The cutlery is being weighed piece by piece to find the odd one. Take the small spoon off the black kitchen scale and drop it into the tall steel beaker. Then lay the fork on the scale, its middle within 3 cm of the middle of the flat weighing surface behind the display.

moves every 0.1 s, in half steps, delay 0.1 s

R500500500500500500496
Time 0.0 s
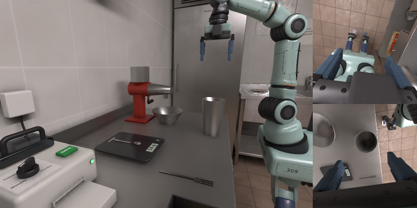C513 R559495418500600500593500462094e628466417 L622495322500600500408500538094e676476356

R487510495504494502500
R464526490507482504494
R436546479513468505500
R410562472517456507494
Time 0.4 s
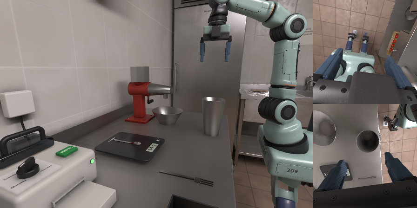C513 R556497417498600502594502467084e627466417 L622495322500600500408500538094e676476356

R393574467520448509500
R385578465522444510493
R382582462524442511500
R380582461524440511494
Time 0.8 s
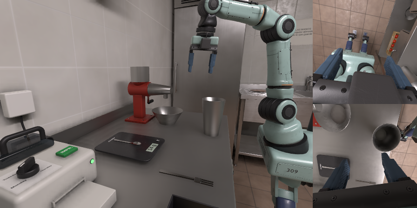C513 R540508412493599512599508494071e618466417 L622495322500600500408500538094e676476356

R380582461526440511500
R379582460523440512494
R379582460523440512500
R379580460523440512493
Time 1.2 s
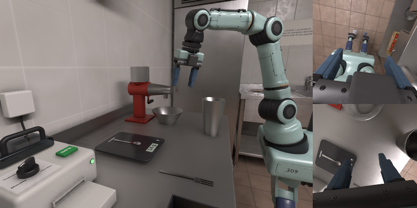C513 R521521406482596521596512527059e605469415 L622495322500600500408500538094e676476356

R379580460523442512500
R379580460524440511494
R377582459524440511500
R377580459526440511494
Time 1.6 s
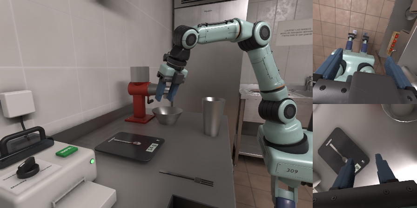C513 R502534400470592525581511557046e592473412 L622495322500600500408500538094e676476356

R378582457525442513500
R378580457523440512494
R384582458521444511500
R393584463521448511496
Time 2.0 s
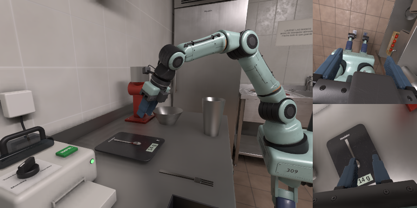C513 R483547393456587525558506581034e579482407 L622495322500600500408500538094e676476356

R414586470518458509500
R441586480512470507500e451550490
R464574490
R483558498
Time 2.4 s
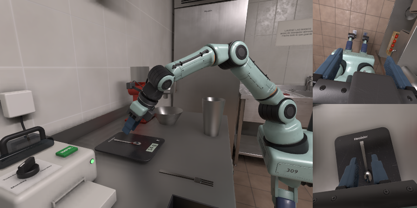C513 R470560388448582522539500592030e569491403 L622495322500600500408500538094e676476356

R494538499
R498520499499498502497
R500510500500500500497
R500502500500500500500
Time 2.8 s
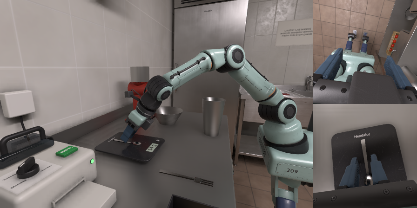C513 R469566387447582521537500593027e566494403 L622495322500600500408500538094e676476356

hold
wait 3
R499510502500500500495
R497518501500500500473
R499520502
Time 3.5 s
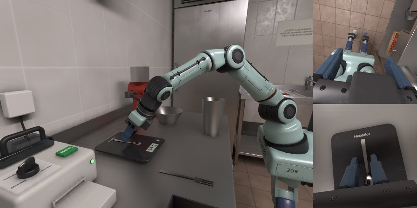C513 R469566387447582521537500593026e566494403 L622495322500600500408500538094e676476356

hold
R500506500
hold
hold
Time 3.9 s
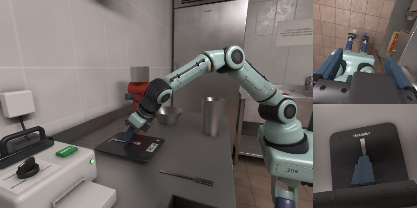C513 R469568388446582521537500593000e565495403 L622495322500600500408500538094e676476356

R500502500500498500524
R500500500
R499504502
R499506502500500500500
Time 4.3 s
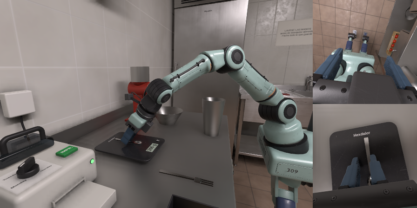C513 R469569388447582521536500593024e565495403 L622495322500600500408500538094e676476356

R500506500
hold
hold
R500504500500500500476
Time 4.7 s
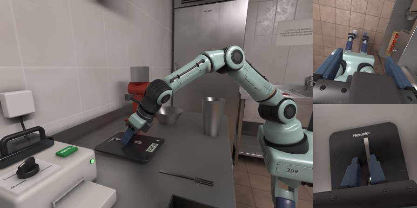C513 R469569388446582521536500593024e565495403 L622495322500600500408500538094e676476356

hold
hold
hold
hold
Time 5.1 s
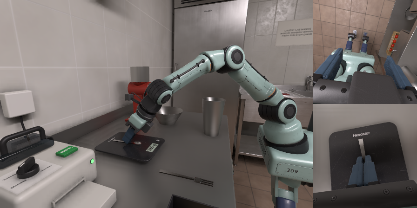C513 R469569388446582521536500593005e565495403 L622495322500600500408500538094e676476356

hold
R503478499499500497500
R508450502
R529416509494502490500
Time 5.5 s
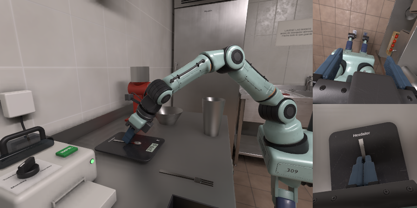C513 R469569388447582521536500593005e565495403 L622495322500600500408500538094e676476356

R555400516491504484500
R584400525485506474500
R604410531481508467500
R615416535480508462500
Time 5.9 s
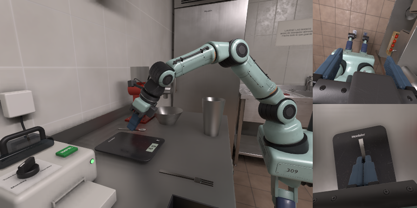C513 R475555390453586518538501592005e571488406 L622495322500600500408500538094e676476356

R623420534480508462500
R626420536479508459500
R627420534479508459500
R628420537479508459500
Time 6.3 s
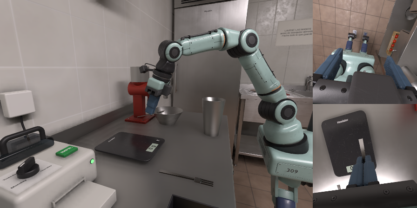C513 R494542396471595510543503590005e582479411 L622495322500600500408500538094e676476356

R628422537479510459500
R630424538477510458500
R632426537477510458500
R634430538477510458500
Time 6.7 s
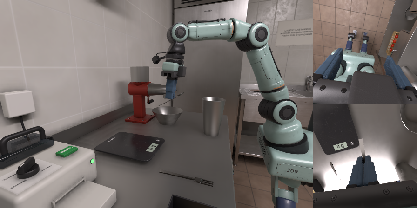C513 R513530401492600500548504588005e592473413 L622495322500600500408500538094e676476356

R638436540476510455500
R641448542476510455500
R643462543475510453500
R643484543475510453500e549486497
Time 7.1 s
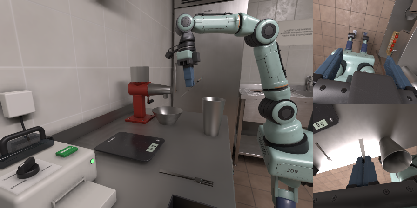C513 R534519407514598487553503585005e601470414 L622495322500600500408500538094e676476356

R637506541476510455500e544488494
R606536534480508465500
R573560525486506475500
R536578517492504485500
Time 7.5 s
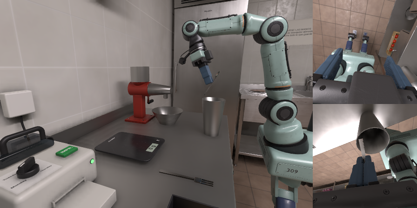C513 R555519414535590474558501582005e608468413 L622495322500600500408500538094e676476356

R512584511
R501582507
R497572505
R498550504
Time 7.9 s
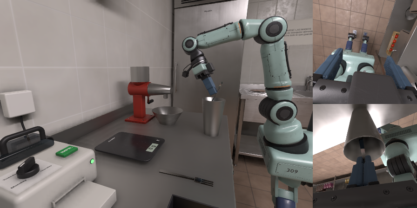C513 R560531416540586470559500581005e607468414 L622495322500600500408500538094e676476356

hold
hold
hold
hold
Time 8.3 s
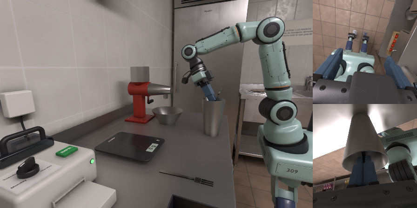C513 R559537416540587470559500581005e606468414 L622495322500600500408500538094e676476356

R500500500500500500527
hold
hold
hold
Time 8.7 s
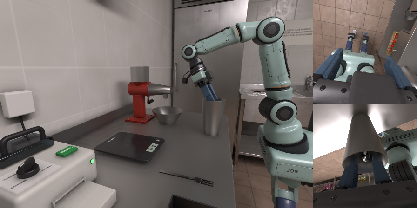C513 R559537416540587471559500581032e606468414 L622495322500600500408500538094e676476356

R497496501
R491474504
R479448505501500503500
R465428486506498510500
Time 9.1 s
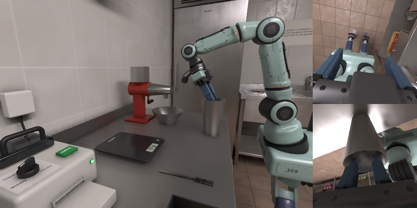C513 R559536417540587471559500581032e606468414 L622495322500600500408500538094e676476356

R449422459510494519500
R439438424515492526500
R434462399521490534500e512498486
R431492383520490538500e509498484
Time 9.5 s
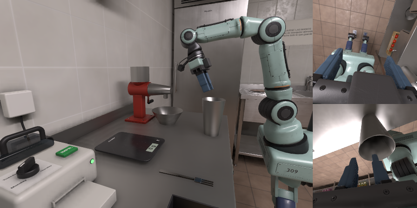C513 R551525410532592477557501582032e606468414 L622495322500600500408500538094e676476356

R429514378521490541500
R430532376521490541500
R429546378521490541500
R433554380521490541500
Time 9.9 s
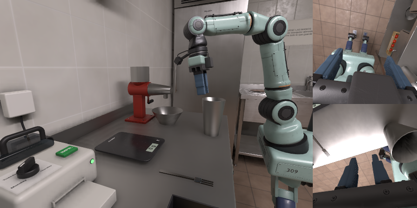C513 R540527392513599490552502586032e606468412 L622495322500600500408500538094e676476356

R434560383519490540500
R435566384520490538500
R435574388519490537500
R438580392520490535500
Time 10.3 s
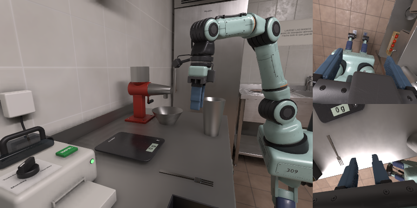C513 R530536373492600502547502588032e600470410 L622495322500600500408500538094e676476356

R440586395518490535500
R445594400516490534500
R448602406515490531500
R453606418513492527500
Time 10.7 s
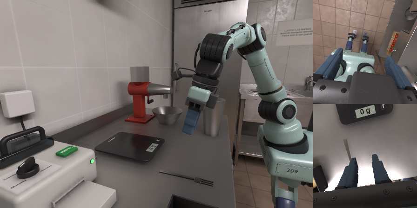C513 R520549357474596511542501591032e586477407 L622495322500600500408500538094e676476356

R461608429512494524497
R472602451508496518500e439560461
R483594468505496512500
R491574486
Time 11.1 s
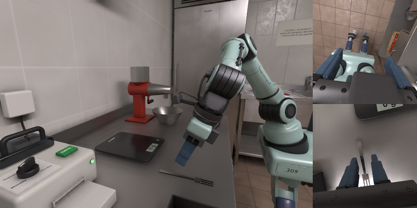C513 R514565346463591516539500592029e574487399 L622495322500600500408500538094e676476356

R497554494
R499532497
hold
hold
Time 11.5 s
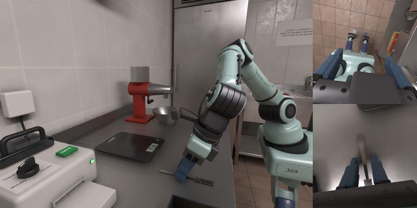C513 R514574345461591516538500592029e570492397 L622495322500600500408500538094e676476356

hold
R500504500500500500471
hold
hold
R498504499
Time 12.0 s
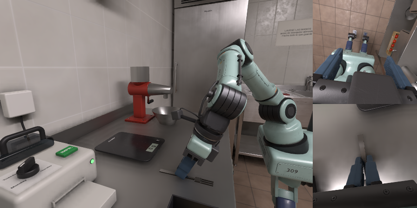C513 R514574345461590516538500592007e570492397 L623495322500600500408500538094e676476356

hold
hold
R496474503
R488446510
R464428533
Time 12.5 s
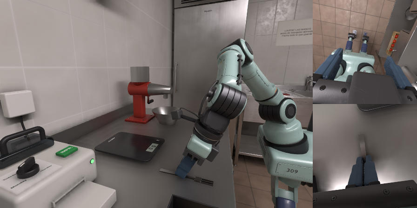C513 R514573345461591516538500592007e570492397 L622495322500600500408500538094e676476356

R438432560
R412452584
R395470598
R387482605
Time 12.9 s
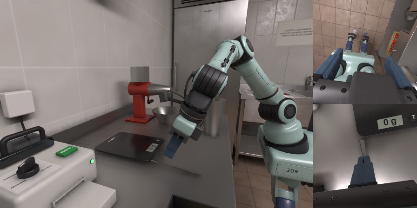C513 R504563354461591516538500592000e572488401 L622495322500600500408500538094e676476356

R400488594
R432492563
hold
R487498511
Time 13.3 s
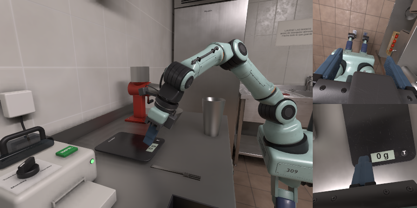C513 R490561368461591516538500592000e569491405 L622495322500600500408500538094e676476356

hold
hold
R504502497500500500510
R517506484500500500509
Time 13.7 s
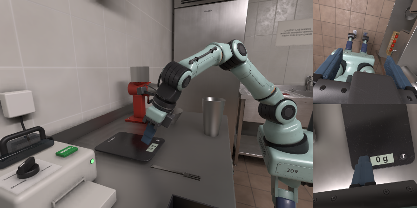C513 R489561368461591516538500592000e569491405 L622495322500600500408500538094e676476356

R533512468500502500520
R553518447
R570524433500502500510
R579530424500502500500
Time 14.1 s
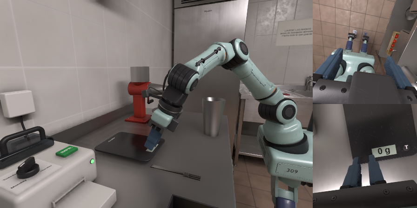C513 R494563363461591516539500592030e570490404 L622495322500600500408500538094e676476356

R578536426
R562544443501502498500
R541550461501502498500
R522546480
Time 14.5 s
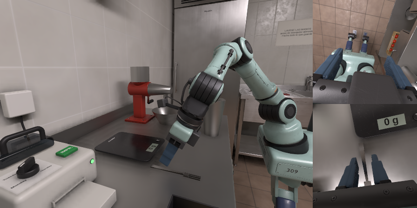C513 R505568352461591517540500592030e571490400 L622495322500600500408500538094e676476356

R511538492500502500497
R504522497
hold
hold
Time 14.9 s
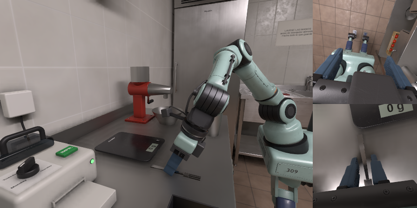C513 R507574351461591517541500591027e569492398 L622495322500600500408500538094e676476356

hold
hold
hold
R500504500500498500473
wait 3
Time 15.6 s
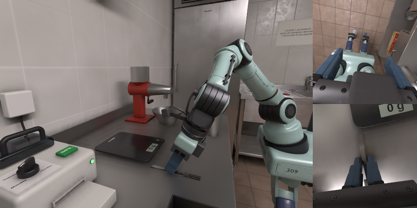C513 R507574351461590517540500592007e569492398 L622495322500600500408500538094e676476356

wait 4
R510484494
R518462492
R520430493
R510412503
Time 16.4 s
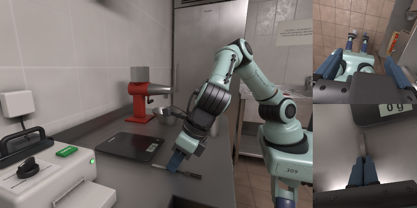C513 R508572350461590517540500592007e570491398 L622495322500600500408500538094e676476356

R475424530
R439452558
R408476582
R395490594e473520529
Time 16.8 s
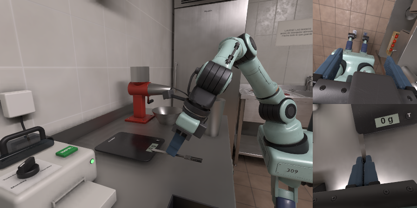C513 R507560353461590517540500592007e574487400 L623495322500600500408500538094e676476356

R392496596500500500500
R393498597
R391498598
R392500596
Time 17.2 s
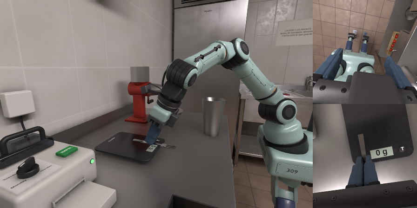C513 R490559368462591517540500592007e569490404 L622495322500600500408500538094e676476356

R395506594
R404516587
R428536566
R454552543
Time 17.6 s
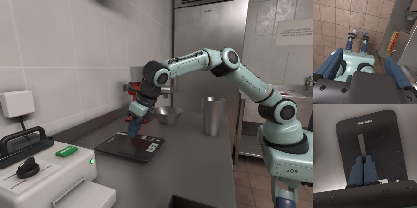C513 R473560382462591517540500592007e562499407 L622495322500600500408500538094e676476356

R477554522
R490544510
R496528503
hold
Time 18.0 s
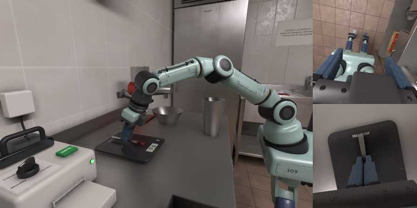C513 R468568388461591517540500592007e558504408 L622495322500600500408500538094e676476356

hold
hold
R500502500500500500519
hold
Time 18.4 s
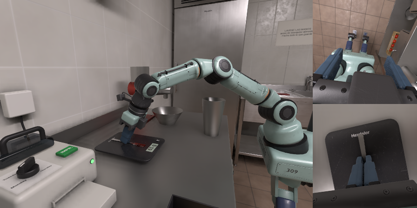C513 R467569388461591517540500592007e558505408 L622495322500600500408500538094e676476356

hold
hold
R501496498500500500511
R501472498
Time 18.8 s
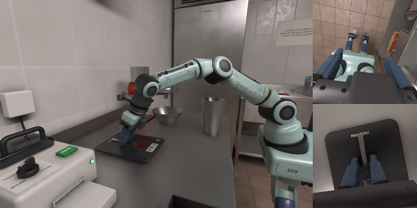C513 R467569388461590517540500592025e558505408 L622495322500600500408500538094e676476356

R501440498500500500533
R505400498
R511378497500500500529
R514374496
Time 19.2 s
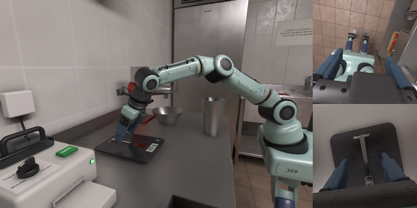C513 R468562388461590517540500592069e559503408 L622495322500600500408500538094e676476356

R514390494
R510426494
hold
hold
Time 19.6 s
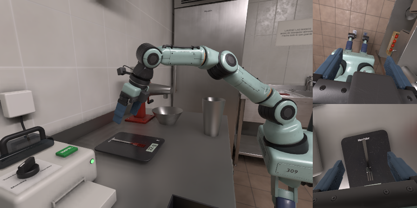C513 R470544387461590517540500592094e561500406 L622495322500600500408500538094e676476356

hold
hold
hold
hold
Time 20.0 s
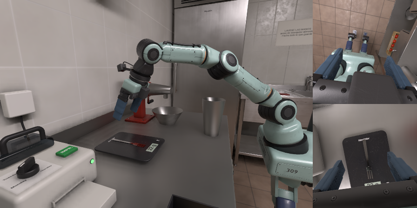C513 R470543387461590517540500592094e561500405 L622495322500600500408500538094e676476356

hold
hold
hold
hold
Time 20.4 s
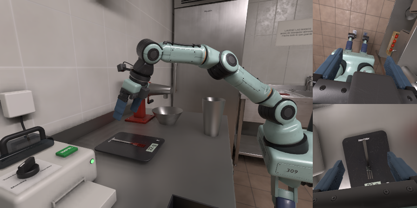C513 R470543387461590517540500592094e561500405 L622495322500600500408500538094e676476356

hold
hold
hold
hold
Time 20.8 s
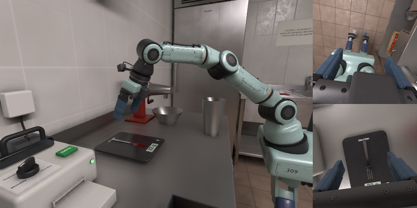C513 R470543387461590517540500592094e561500405 L622495322500600500408500538094e676476356

done
